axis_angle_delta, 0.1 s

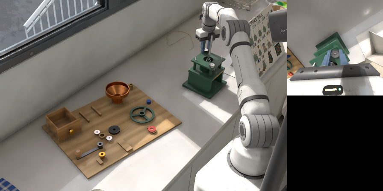R 608 -477 178, -2 1 -100, -39 -92 0, 25. Base. Camera -281 953 1233, 52 -57 -64, -73 -69 2

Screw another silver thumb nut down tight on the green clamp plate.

position: -0.1 0.0 -0.1; rotation: 0.02 0.01 1.00 23.1; gripper: 4.0
base: 0.0 0.0 0.0
